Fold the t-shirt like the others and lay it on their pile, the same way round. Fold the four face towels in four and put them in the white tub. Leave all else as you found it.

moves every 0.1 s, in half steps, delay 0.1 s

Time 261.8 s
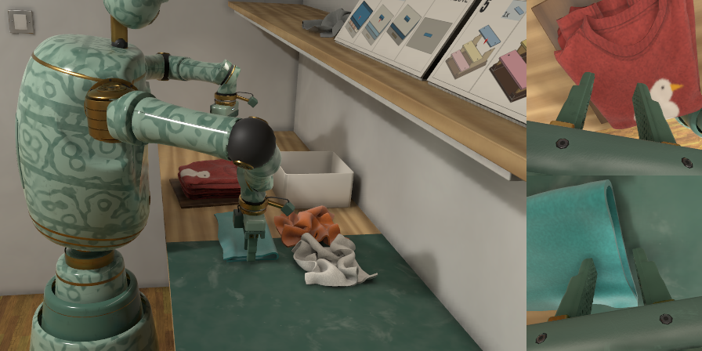C521 R505680568499599513512514402039e500587499 L484645681500600500465500406041e430595730

R500504500
R500504500
R498504499
R498504499
R500506500
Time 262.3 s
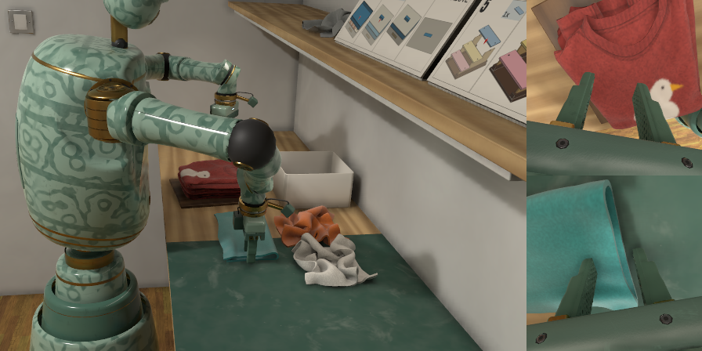C521 R505681568499599514512514402039e500587499 L484645681500600500465500406041e430595730

R500506500
R500504500
hold
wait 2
R498504499502500501500
hold
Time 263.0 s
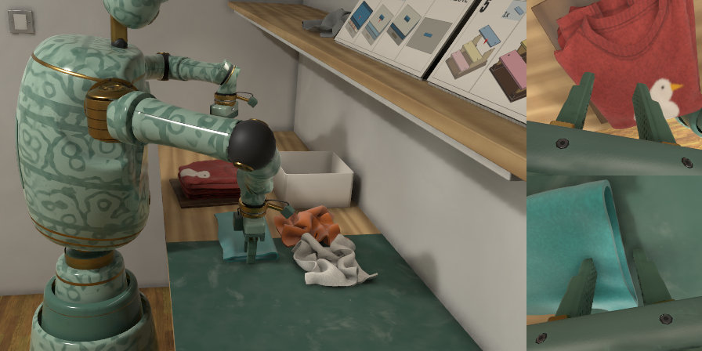C521 R505682568499599514512514402039e500588499 L484645681500600500465500406041e430595730

R498504499502500501500
R500504500504500501500
R499504502504500501495
R499504504
R498504506502500501490
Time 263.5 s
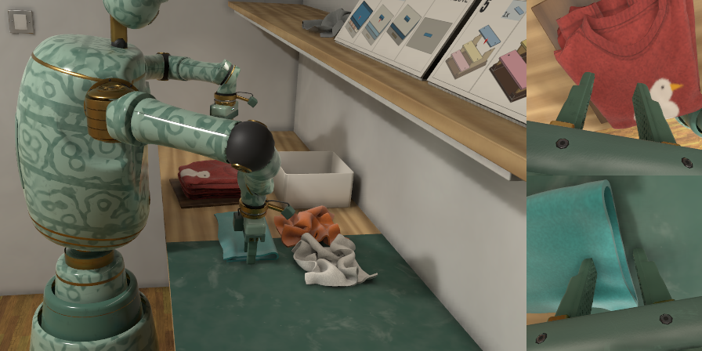C521 R505682568498599515512515402039e500588499 L484645681500600500465500406041e430595730

R498504508 L500500500
R497504510504500499485
R497502511506500500500
R498500508506500502493
R498502508
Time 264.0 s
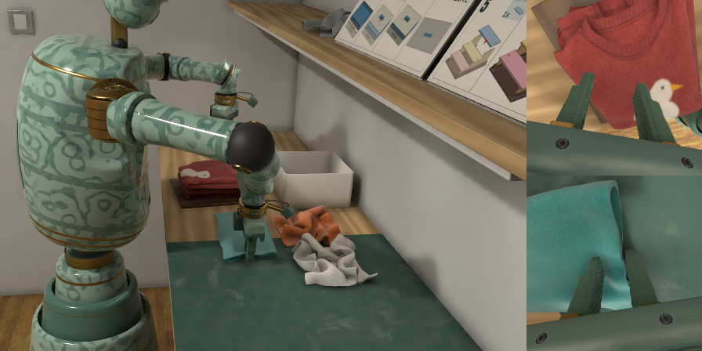C521 R505682570498598518512518402018e500589499 L484645681500600500465500406041e430595730

R499504504504500501495
R498504506504500501500
R499504504506500502495
R498502506506500500500
R499502504506500500494
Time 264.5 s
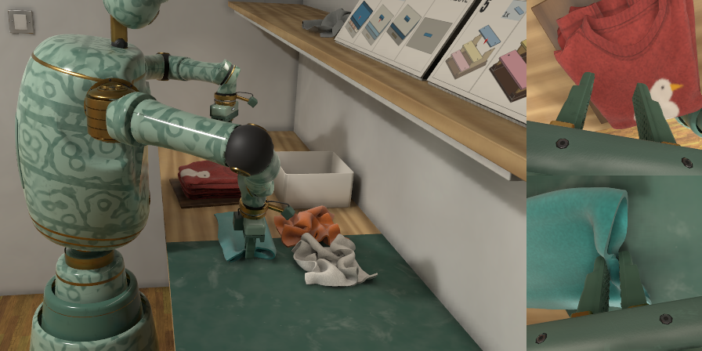C521 R505682571497597522512522403012e499590497 L484645681500600500465500406041e430595730

R499504504504500501494
R498504501502500501495
R498504501500500500495
hold
hold
hold
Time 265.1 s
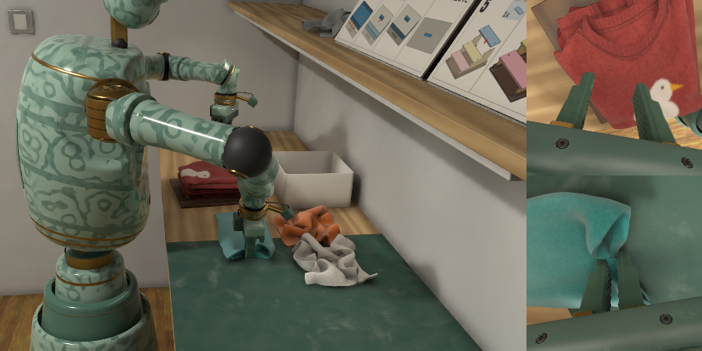C521 R505682571497597524512524404009e498590496 L484645681500600500465500406041e430595730

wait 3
R499490504498500499500
R499476504496500501500
R498466508494500500500
R497462510492500500500
R498458514492498498500
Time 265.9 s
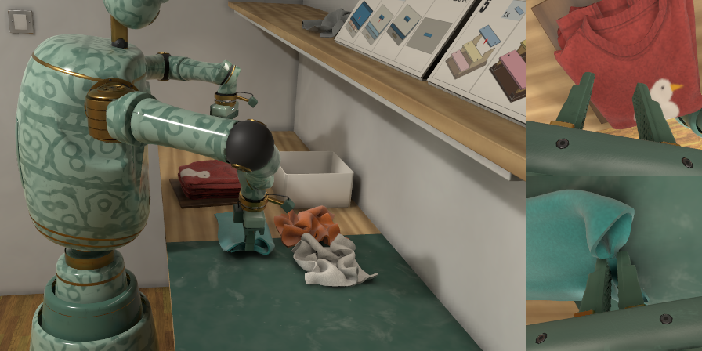C521 R504676573498598520511520403009e500586498 L484645681500600500465500406041e430595730

R496456520492498500500
R496456528490500499500
R496456534490500499500
R496458543490500499500
R494462548490500499500
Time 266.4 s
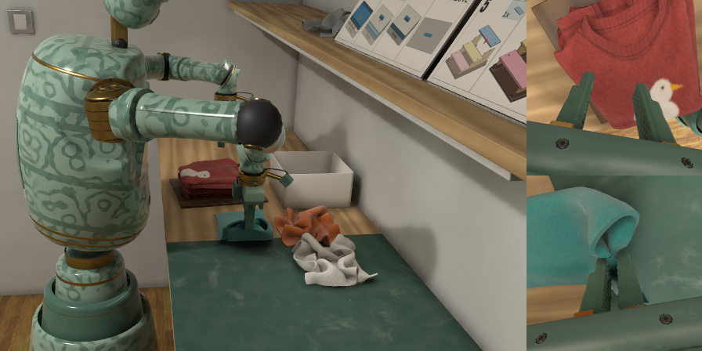C521 R503664581498599512512512401009e504578508 L484645681500600500465500406041e430595730

R493464557490500499500
R492468560490500499500
R491476564490498499500
R492484562490498499500
R494490540
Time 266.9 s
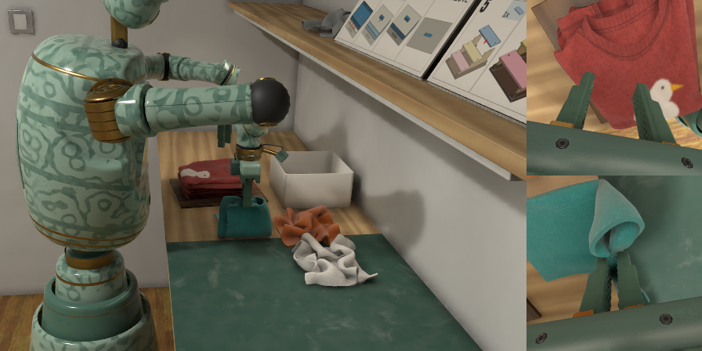C521 R501657597499600502513502401009e508573529 L484645681500600500465500406041e430595730

R498496514
hold
hold
hold
hold
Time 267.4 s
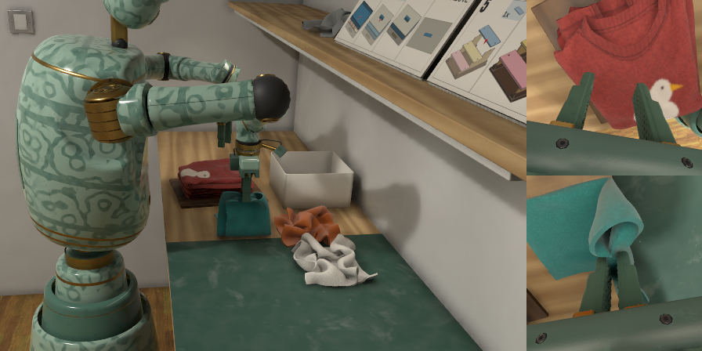C521 R501656599499600502513502401009e508573531 L484645681500600500465500406041e430595730

hold
hold
R496498528494502498500
R494496555490502497500
R494502567489500497500
R494512563490500497500
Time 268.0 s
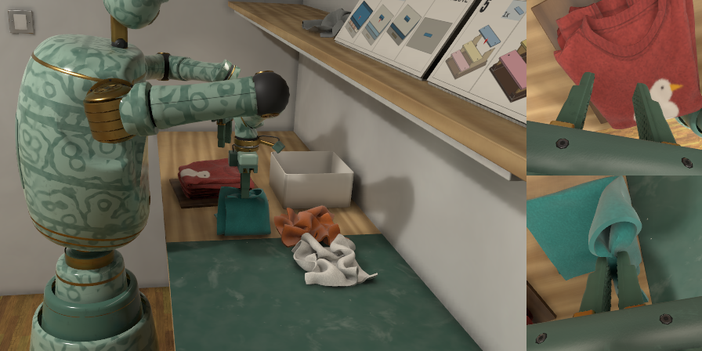C521 R500656608501600496512496401009e508573544 L484645681500600500465500406041e430595730

R493522557492500498500
R493526552492500498500
R495530544490500497500
R495534538492498498500
R497536530492498498500
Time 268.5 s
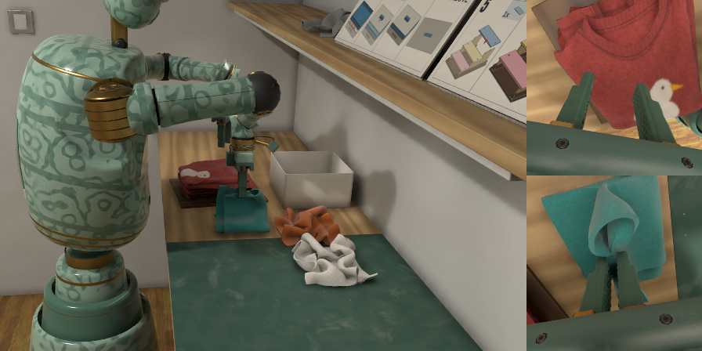C521 R498664621502599487512487402009e504578562 L484645681500600500465500406041e430595730

R497538522492500500500
R497536516494500498500
R498536512494500498500
R500532508494500498500
R499530504494500498500
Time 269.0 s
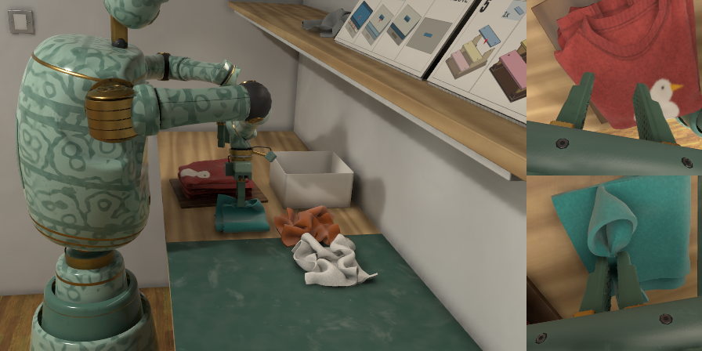C521 R498674626503598481512481403009e500585572 L484645681500600500465500406041e430595730

R499518502
hold
hold
R499500498499500502510
R498500499499500502516
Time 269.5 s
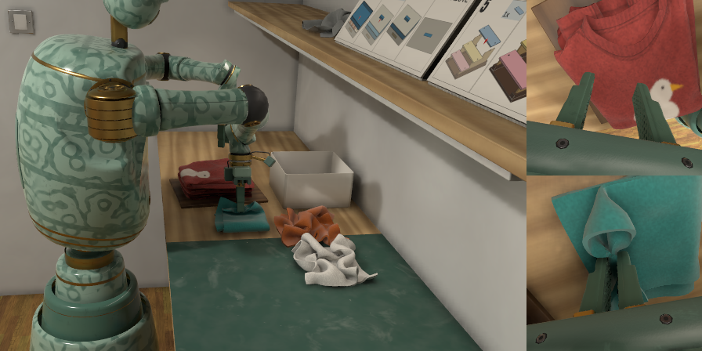C521 R498676626503598480512479403019e500587573 L484645681500600500465500406041e430595730

R498502501503500503500
R494504507508500502500
R490504514514500502500
R483504522520500502500
R479504527522500503500
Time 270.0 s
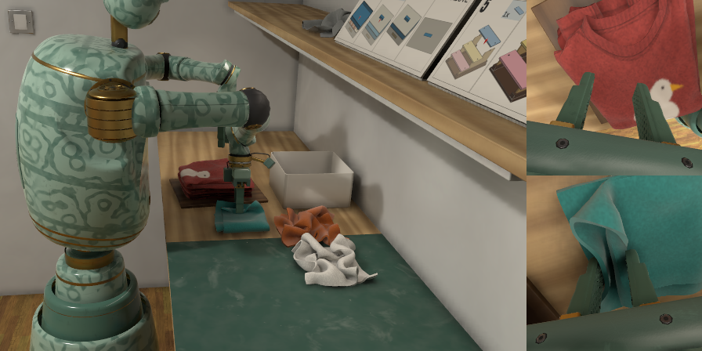C521 R496677629501599489512489401025e501589571 L484645681500600500465500406041e430595730

R479502527520500502500
R479500529514500502500
R479500529508500500500
R484494524
R488486517
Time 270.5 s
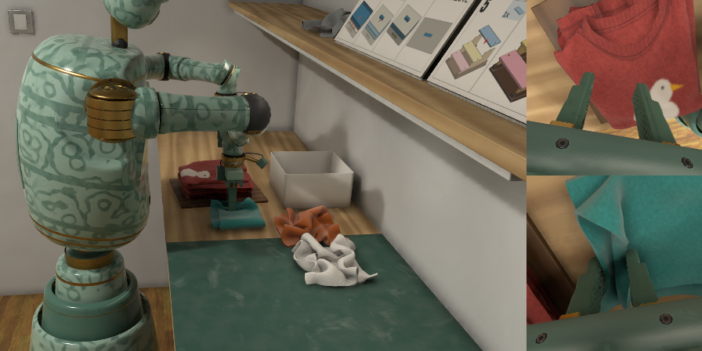C521 R491677636500600500512500401025e501591571 L484645681500600500465500406041e430595730

R496468507
R499452496
R502438480
R504436472
R502460480
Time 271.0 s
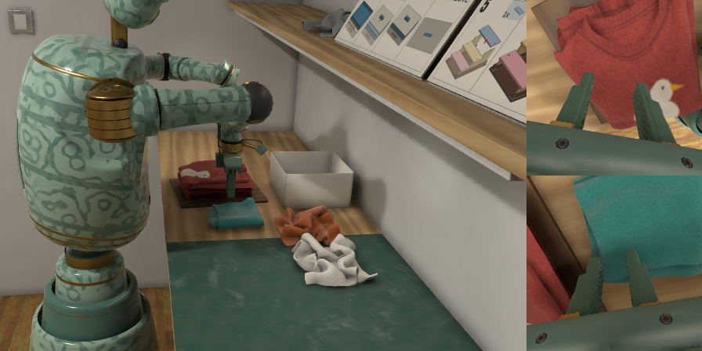C521 R491665634500600500512500401025e503582567 L484645681500600500465500406041e430595730

R500484492
hold
R500500500
hold
hold
R503496484 L500500492500498500500
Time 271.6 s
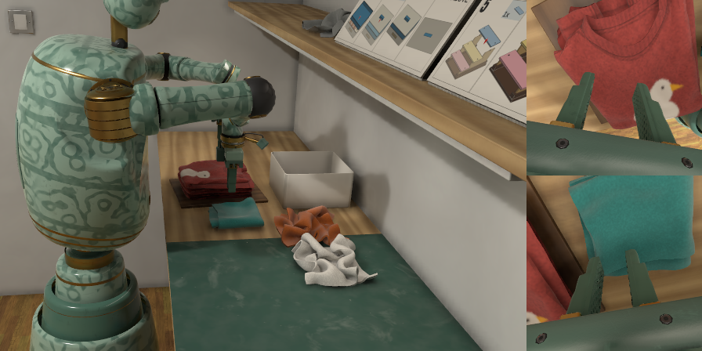C521 R491663633500600500512500401025e503580566 L484645681500600500465500406041e430595730

R507492464500504500500 L501500482500494500500
R511488443500506500500 L505500468500492500500
R513486431500508500503 L506502460500490500500
R515486423500510500500 L506504454500490500500
R517486417499510502500 L507504450500488500500
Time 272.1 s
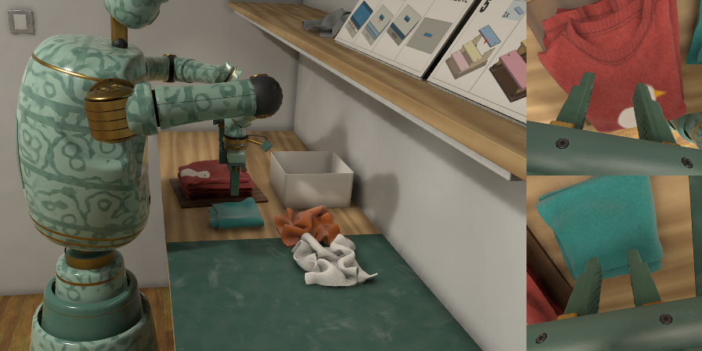C521 R494660618500600500506500400028e507576552 L485646673500600500473500404041e438596727

R517484417499510502500 L508506446500488500500
R517484417500510500500 L509508442500488500500
R516488419498510499500 L509510442500488500500
R517488422498510499503 L509510442501488498500
R517490424498510501500 L510512440501488498500
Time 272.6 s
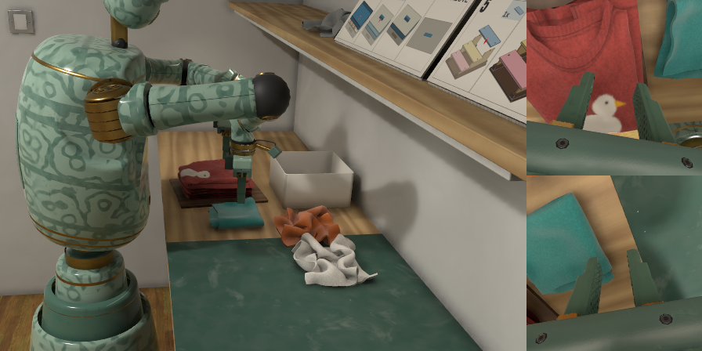C521 R499657596500600501497501400031e508572530 L488648658500600501484501401041e451598720

R517490424499512502500 L510512438500488500500
R517492424500514500500 L511514436502488501500
R516492427498516499500 L511516436506488500500e558510446
R514492431498516499500 L511520436509486498500e558510438
R516494432500518500503 L511526435509486498500e556510431
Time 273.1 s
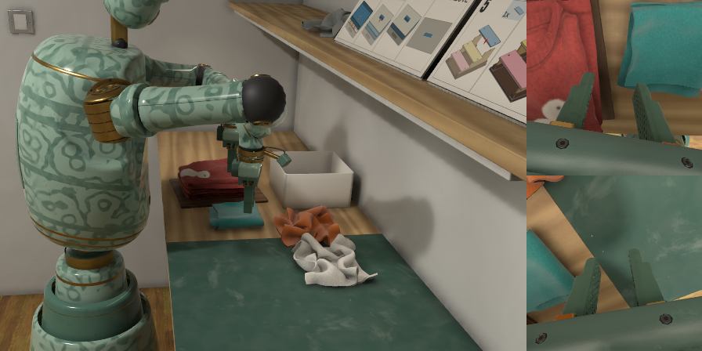C521 R504654577500600500484500401031e503569510 L491653641499600505496505400041e467600707

R516494432500518500500 L514530431511488499500
R516494432498518501500 L515534429511488499500
R518494434498518501500 L516538427511486499500
R517496438500518500500 L516540427509486498500
R515496442500518500500 L515540429508488500500e530524413
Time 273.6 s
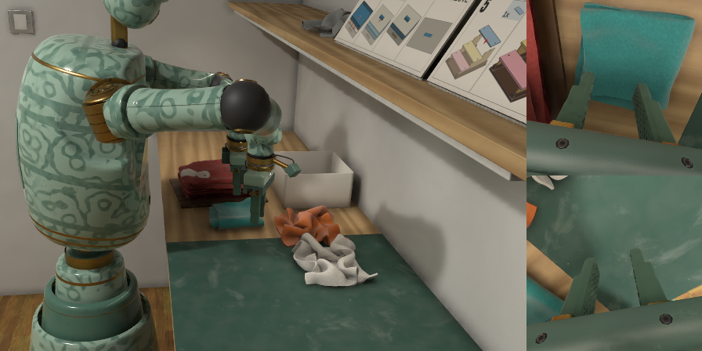C521 R509653559499600500468500405034e495570493 L495663623498599515508516402041e480602685

R514496448498516499503 L514538433508488500500e521526417
R512498460498512499500 L512532445506490500500
R509498471500508500500 L508522461504494499500
R503500484500506500500 L504512480
hold
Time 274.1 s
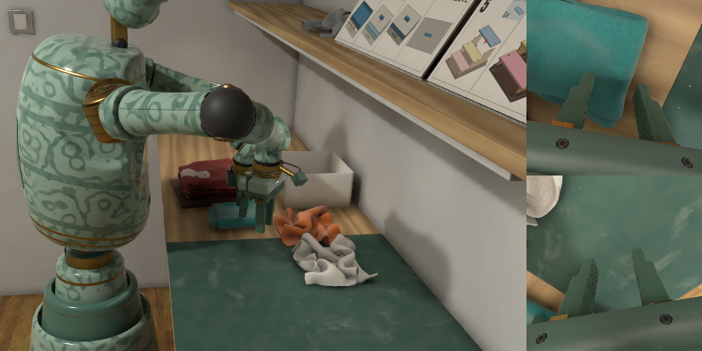C521 R512653549499600501458500409037e489570485 L498670610496598521515522404041e484606668

L500500500
R499498502
hold
hold
L498506499
L498512499
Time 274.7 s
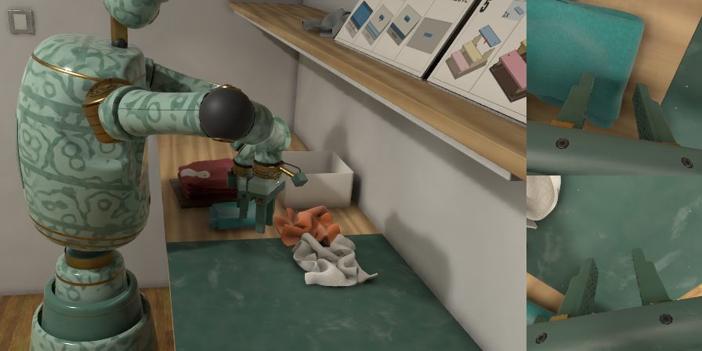C521 R512653549500600500458500409037e489570486 L498670610496598521515521403041e484607668

L498520501
L499524502502500499500
L499528502
L498528499
L500522500
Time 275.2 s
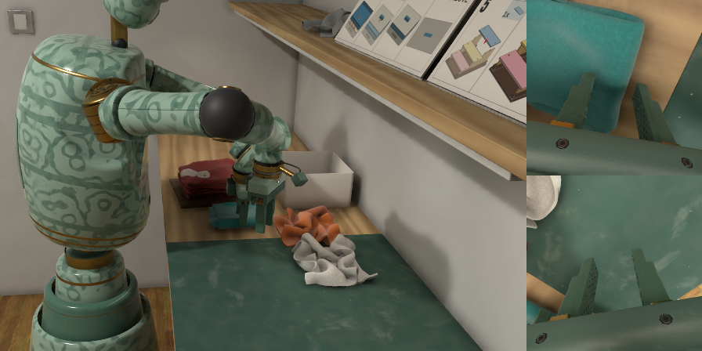C521 R512653549500600500458500409037e489570486 L498677610497597522515522404041e483611667

L499514502
L499508502
hold
hold
hold
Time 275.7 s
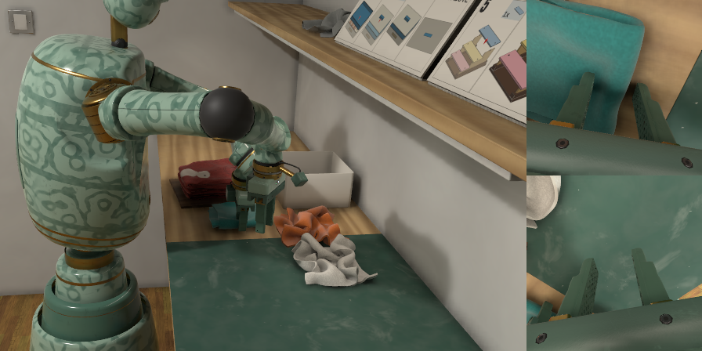C521 R512653549500600500458500409037e489570486 L498680610497598522515522404041e482613667

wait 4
L502500501
L502502501
L500504500
L498504501
L498504501
hold
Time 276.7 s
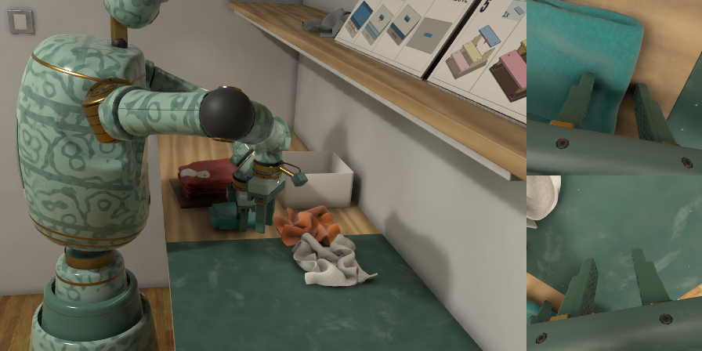C521 R512653549500600500458500409037e489570486 L498680610497598522515522404041e482613667

L500502500
L500502500
hold
L498504499
hold
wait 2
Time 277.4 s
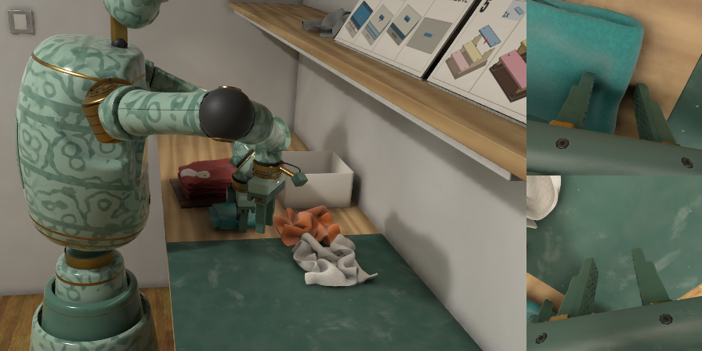C521 R512653549500600500458500409037e489570486 L498681610497597522515522404041e482613667

L499502502500500500500
L499504502502500501500
L500504500504500501500
L500504500504500501500
L499504502504500499496
L499504504
L498504508502500501494
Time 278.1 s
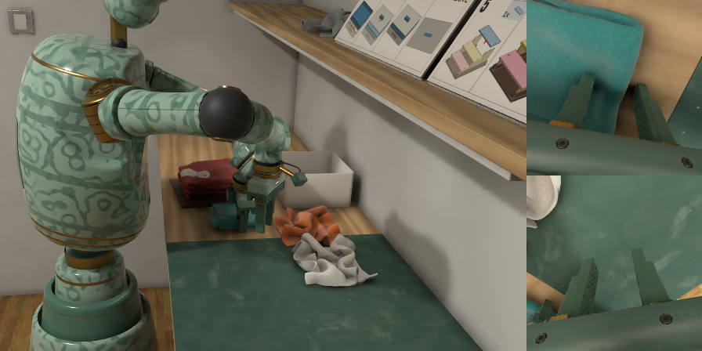C521 R512653549500600500458500409037e489570486 L498681610497597526515526405037e483613665

L498502508502500501500
L498502508502500501493
L498502508502500501500
L498504508504500501495
L498504508
